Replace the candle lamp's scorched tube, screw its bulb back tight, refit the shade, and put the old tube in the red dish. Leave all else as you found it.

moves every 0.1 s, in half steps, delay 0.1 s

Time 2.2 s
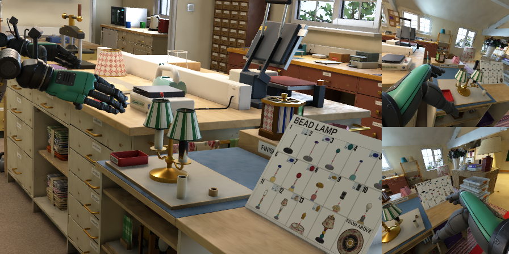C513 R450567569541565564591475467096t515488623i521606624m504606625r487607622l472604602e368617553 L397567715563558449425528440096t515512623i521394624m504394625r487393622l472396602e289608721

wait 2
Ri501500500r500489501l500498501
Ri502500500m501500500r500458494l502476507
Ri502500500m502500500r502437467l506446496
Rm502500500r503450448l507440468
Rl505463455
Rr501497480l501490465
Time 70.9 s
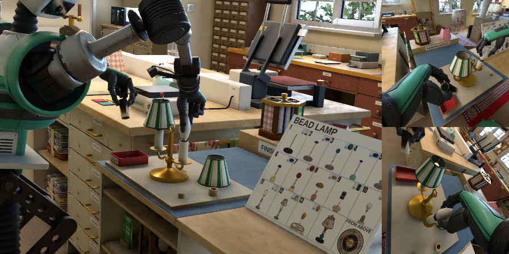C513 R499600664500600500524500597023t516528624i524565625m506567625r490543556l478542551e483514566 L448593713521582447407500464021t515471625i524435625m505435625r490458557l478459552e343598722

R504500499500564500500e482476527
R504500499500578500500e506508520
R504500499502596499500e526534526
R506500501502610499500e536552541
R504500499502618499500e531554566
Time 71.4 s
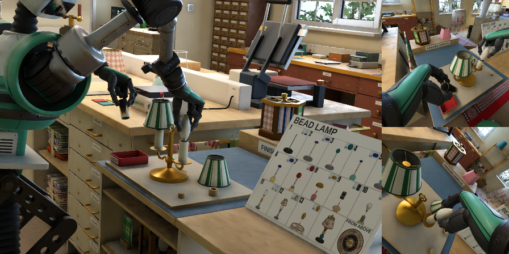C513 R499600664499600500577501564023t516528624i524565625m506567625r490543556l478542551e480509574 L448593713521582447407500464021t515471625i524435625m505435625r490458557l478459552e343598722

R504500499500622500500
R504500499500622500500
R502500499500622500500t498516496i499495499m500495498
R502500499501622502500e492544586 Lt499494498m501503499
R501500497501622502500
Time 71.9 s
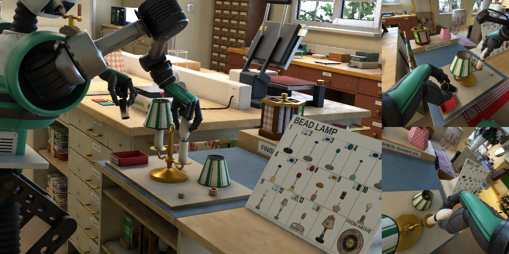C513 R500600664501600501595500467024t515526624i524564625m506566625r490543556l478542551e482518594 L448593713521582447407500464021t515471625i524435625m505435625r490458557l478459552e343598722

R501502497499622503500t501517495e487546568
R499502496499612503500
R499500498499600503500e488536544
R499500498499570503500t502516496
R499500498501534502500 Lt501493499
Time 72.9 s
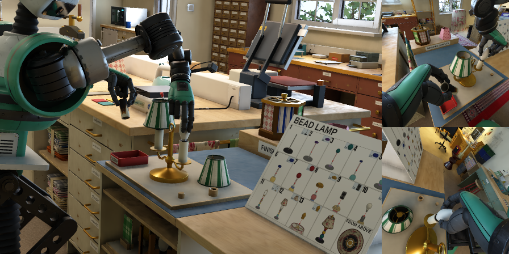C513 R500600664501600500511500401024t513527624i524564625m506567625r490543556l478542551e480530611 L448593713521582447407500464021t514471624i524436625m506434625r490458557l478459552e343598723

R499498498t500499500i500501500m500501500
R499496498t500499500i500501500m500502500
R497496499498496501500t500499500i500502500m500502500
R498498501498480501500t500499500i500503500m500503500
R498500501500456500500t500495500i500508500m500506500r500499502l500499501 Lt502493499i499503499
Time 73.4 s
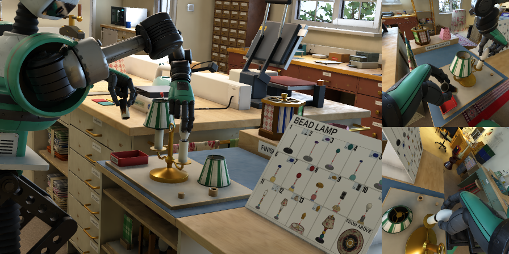C513 R500600664500600500512500401028t514524625i524566625m506568625r490543556l478542551e480530611 L448593713521582447407500464021t514471624i524436625m506434625r490458557l478459552e343598723

R500500500500422500500t501494499r500497503l500498504e502462467
R499500498500396500500t501496500i500505500r500497504l501497504
R499498498500382500500t501499500i500502500r500499506l501499505
R499500498500380500500m501500500e517464424
R501498502500378500500r500499503l500500503
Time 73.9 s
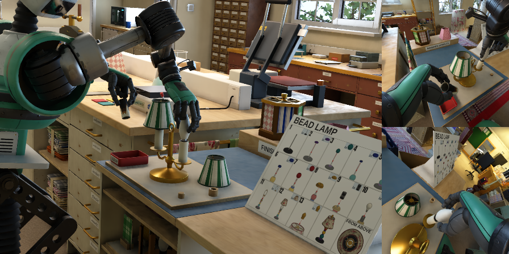C513 R500600664500600500572500431041t514518624i524574625m506574625r490540561l478539555e481523602 L448593713521582447407500464021t516471625i523435625m506434625r490458557l478459552e343598722

R500500500499378498500r500500502e518478404
R499500498500380500500r500500502l500500502
R499500498500380500500e519504391
R501498497500380500500
R501500497500382500500
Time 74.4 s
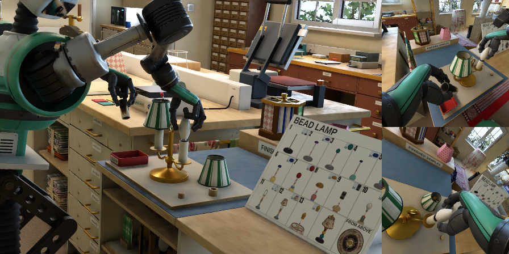C513 R500600664499600500596501528040t515519624i524574625m507574625r490540565l478539559e486519578 L448593713521582447407500464021t516471625i523435625m506434625r490458557l478459552e343598722

R501500497500396500500e510532421
R502502499500408500500
R503500501500416500500
R503500501501420502500e516556470
R504500499501420502500e523580480
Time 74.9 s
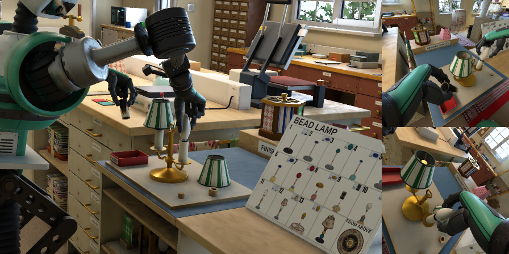C513 R499600664500600499538500592040t515519624i524574625m507574625r490540566l478539559e488526561 L448593713521582447407500464021t516471625i523435625m506434625r490458557l478459552e343598722

R504502499498416501500e524600493
R503502498498408501500e523604513
R502502499498400501500
R500502500500390500500 Lt500493498
R498498501500382500500
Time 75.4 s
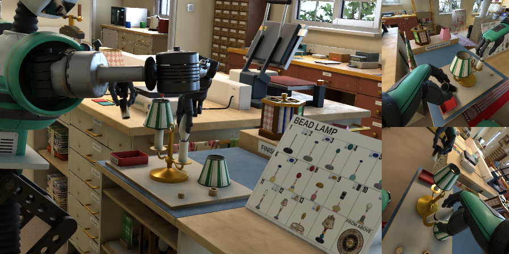C513 R500600664500600499465501594040t515519624i524574625m507574625r490540566l478539559e494547562 L448593713521582447407500464021t516471625i523435625m506434625r490458557l478459552e343598722

R498500501500378500500e501518610
R498500501500376500500
R498500501500376500500e481490627
R500500500499378498500
R501498502498384497500
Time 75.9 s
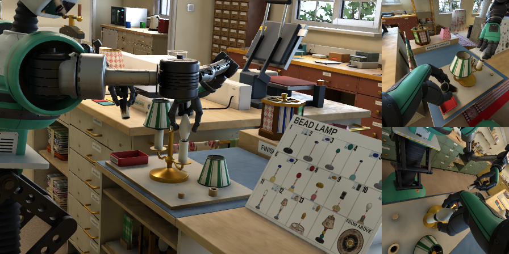C513 R500600664499600501402499517040t515519624i524574625m507574625r490540566l478539559e493552588 L448593713521582447407500464021t515471625i523435625m506434625r490458557l478459552e343598722

R500498500498388497500e461478597
R500498500498396497500e458448578
R502494499498406494500e462434559
R503496498497434495500e471454536
R503498498498466497500
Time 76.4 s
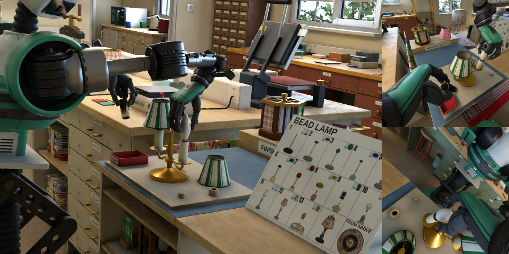C513 R500600664499600501427500432040t515519624i524574625m507574625r490540566l478539559e485544609 L448593713521582447407500464021t515471625i523435625m506434625r490458557l478459552e343598722

hold
hold
R500498500
hold
Rt500501500i500499500
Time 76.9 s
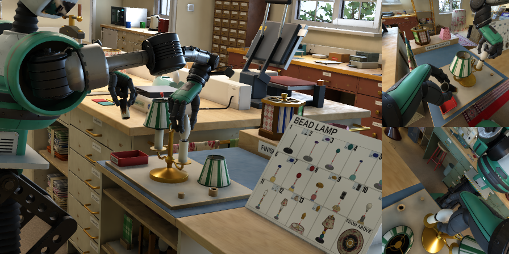C513 R500600664500600500438500422040t515519624i524574625m507574625r490540566l478539559e483541611 L448593713521582447407500464021t515471625i523435625m506434625r490458557l478459552e343598722

Rt500507500i500494500m500494500
Rt500512500i500488500m500488500
Rt501504500i500498500m500498500
Rt501509498i499497499m499497499r500500498l501500498
Rt501514496i499496498m499494497r500500497
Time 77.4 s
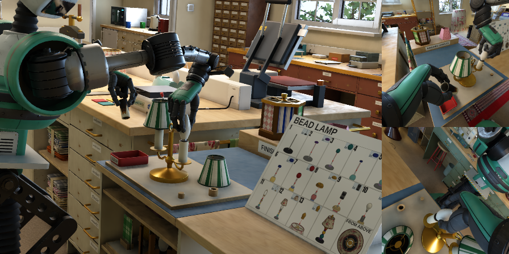C513 R500600664500600500438500422027t515526625i524566626m507568626r490540566l478539559e483541611 L448593713521582447407500464021t515471625i523435625m506434625r490458557l478459552e343598722

Rt501515495i499494498r500500497l501500497
Rt501512497r500500497
Rt501508498i500497500m500496499r500500497l501500498
R499498498500516500500r500500497l500500498
R499500498500538500500r500500497l500500498
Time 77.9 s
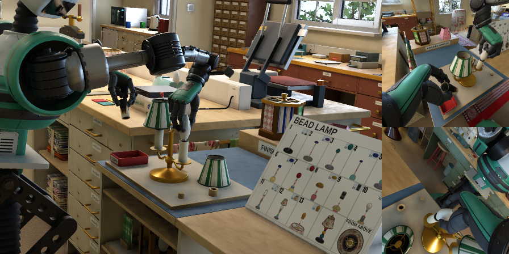C513 R500600664500600500438500422025t515527624i523566625m506568625r490540561l479539556e483541611 L448593713521582447407500464021t515471625i523435625m506434625r490458557l478459552e343598722

R499500498501568502500t500510498i499496499l500501498e517502472
R501500497503596501500t500509498i499497499r500501498l500501498
R501500497502614499500t500510498r500501498l500501498e538490423
R500500500500620500500t501511497i499496498m500496498
R500500500501622502500t501512497i499495499m500494498r500501499l500501499e537500385
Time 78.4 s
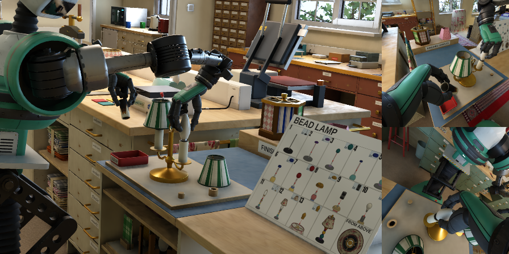C513 R500600664501600500404500473024t515528624i524566625m506568625r490541558l478541552e488542601 L448593713521582447407500464021t515471625i523435625m506434625r490458557l478459552e343598722

R500500500503622501500t501513497i499494499l500501499
R502500499504622499500t500514496i499493498m500493498r499501499e517486374
R502500499503620501500i499492498r499501499e502466386
R501500502503620501500
R501500502502618499500e479440425
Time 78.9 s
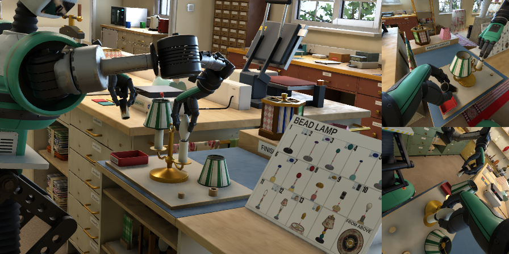C513 R500600664500600499428500570024t515529624i524567625m506568625r490542556l478542551e493538573 L448593713521582447407500464021t515471625i523435625m506434625r490458557l478459552e343598722

R501500502502610499500e469418456
R501500502502598499500
R502498503502588499500e437372535
R503498501502578499500e436388549
R504498499500566500500e454430540
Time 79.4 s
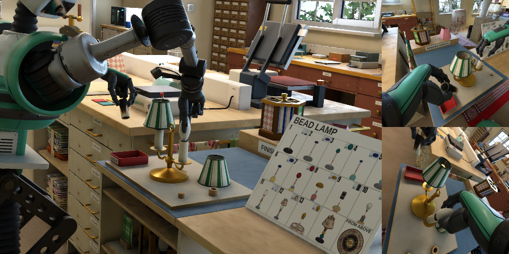C513 R499600664500600500510500599024t516528624i524566625m506567625r490542556l478542551e484516566 L448593713521582447407500464021t515471625i523435625m506434625r490458557l478459552e343598722

R503500501501556502500e476466525
R504500499501554502500t499513496i499493498r500501500e487484520
R504498499500558500500e498498516
R503500501499578498500t499511497i499494498m500495498e515520516
R503500501502598499500t499514496i498493498m500494498e530542528
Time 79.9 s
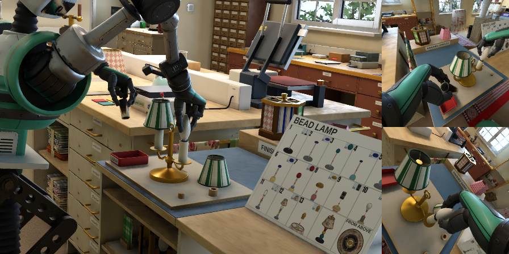C513 R499601664499600500558501582024t516528624i524566625m506567625r490543556l478542551e478506573 L448593713521582447407500464021t515471625i523435625m506434625r490458557l478459552e343598722

R506498501502614499500e538558547
R504498499502620499500e526550572 Lt499494498i500503499
R504498499500622500500
R502498499500622500500e485516601
R502498499500622500500
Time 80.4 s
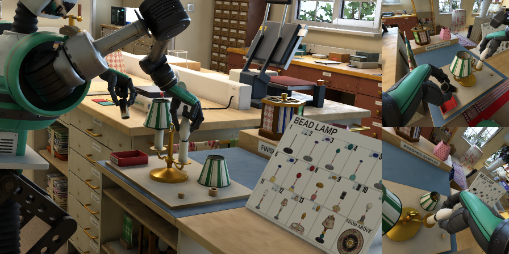C513 R500601664500600500600500502024t515527624i523565625m506566625r490543556l478542551e484517586 L448593713521582447407500464021t514471624i524436625m506434625r490458557l478459552e343598722

R502500499500622500500e493548584
R501500497501622502500
R502500496499620503500e489546563
R501500497499608503500 Lt501493499i500502500m499504499
R499500498501592502500e489530538
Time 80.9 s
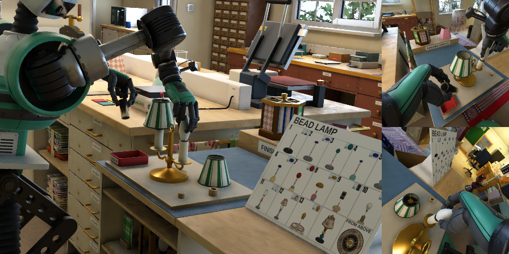C513 R500601664500600500552500415024t514526624i523565625m506566625r490543556l478542551e481526606 L448593713521582447407500464021t514472624i524436625m506434625r490458557l478459552e343598722

R499500498501558502500
hold
hold
hold
R499498498t501509498i500497499m500497499
R499496498t500501500i500499500m500499500
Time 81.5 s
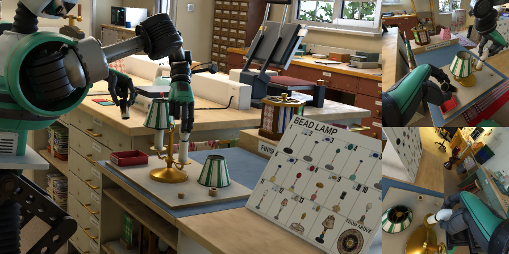C513 R500601664500600500511500401024t513527624i523565625m506566625r490543556l478542551e480531611 L448593713521582447407500464021t515471624i524435625m505434625r490458557l478459552e343598722

Rt500499500i500501500m500501500
R499496498500498500500t500499500i500502500m500502500
R500496500500482500500t500499500i500502500m500503500
R500498500500460500500t500498500i500503500m500503500
R500500500500426500500t501495500i500506500m500505500r500498502l500499501
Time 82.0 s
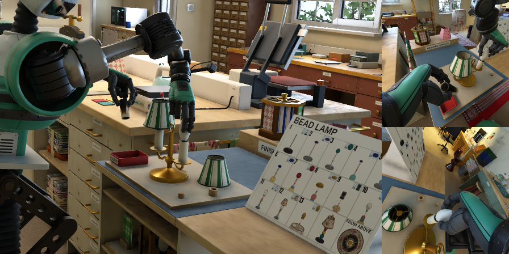C513 R500600664500600500519500402029t513524624i524567625m506569625r490543556l478542551e480530611 L448593713521582447407500464021t515471624i524435625m505434625r490458557l478459552e343598722

R500502500500398500500i500506500r500499504l500499503e506456455
R499502498500382500500t501497500m500503500l500499504
R499500498499380498500t501499500r500499506l501497504 Lt502494499i499503499
R497500499500380500500r500499505l501499505e517468417
R498498501500378500500r500499505l501499504
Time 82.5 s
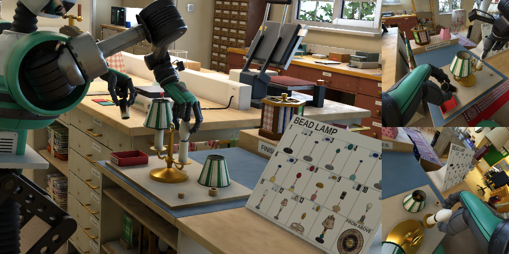C513 R500601664500600500589500454039t514519624i524573625m506574625r490541562l478539556e482521599 L448593713521582447407500464021t516471625i524435625m505434625r490458557l478459552e343598722

R500498500500378500500m501501500r500500502e520488396
R501500497500380500500i500501500r500500502
R501500497500380500500r500500501l500500501e518516390 Lt499495499i500502500m501502499l500500501
R501502497500382500500 Lr500500501
R502498499500394500500e509528420
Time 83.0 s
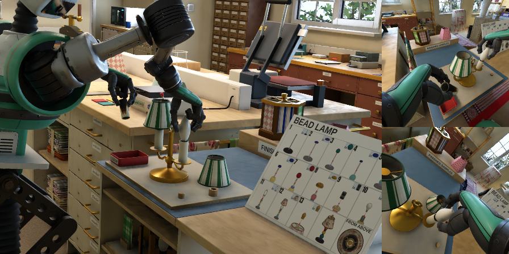C513 R500601664500600499584501555040t515519624i524574625m507575625r490540566l478539559e487520574 L448593713521582447407500464022t516471625i524435626m506434625r490458557l478459552e343598722

R502500499500408500500 Lm500503499r500500501l501501501
R502500499501416502500
R503500501501418502500e517560465
R504500499501420502500e524586475
R504502499500418500500e525604491
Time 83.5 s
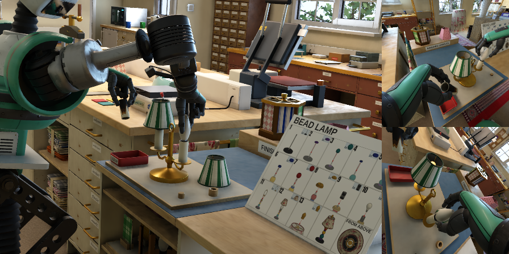C513 R500600664500600500520500598040t515519624i524574625m507575625r490540566l478539560e489529560 L448593713521582447407500464022t515471625i524435626m506434625r490458559l479460554e343598722

R503502498498410501500e523608513
R502502499498400501500
R499502498500390500500
R499498503500382500500
R498500501500378500500
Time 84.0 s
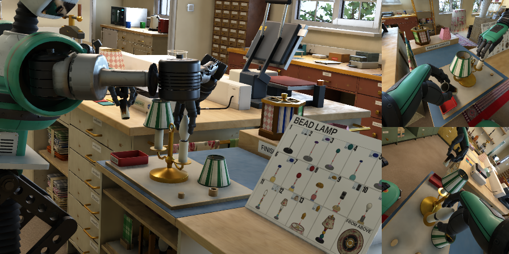C513 R500601664500600500441500581040t515519624i524574625m507575625r490540566l478539560e494550565 L448593713521582447407500464022t515471625i524435626m506434625r490458559l479460554e343598722

R498500501500376500500e492508623
R500500500500378500500e482490625
R498498501499378498500
R498500501498382497500
R500498500498388497500e463478596
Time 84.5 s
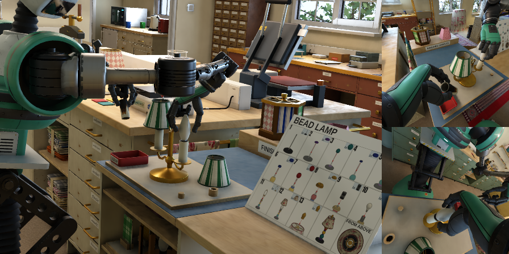C513 R500601664499600502401499489040t515519624i524574625m507575625r490540566l478539560e492552593 L448593713521582447407500464022t515471625i524435626m506434625r490458559l479460554e343598722

R502498499497396495500e462448580
R503496501497406495500e460436560
R502496499498430497500e470448541
R502498499499464498500
hold
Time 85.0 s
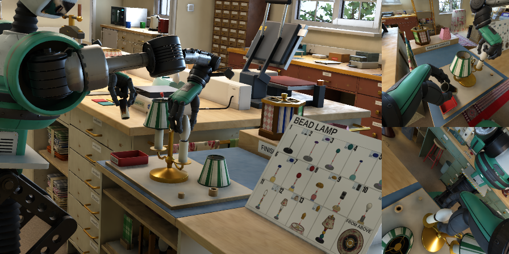C513 R499601664499600500436499423040t515519624i524574625m507575625r490540566l478539560e484543610 L448593713521582447407500464022t515471625i524435626m506434625r490458559l479460554e343598722

hold
Lt501495499i499502499r500500501
hold
hold
Rt500506500i500496500m500495500
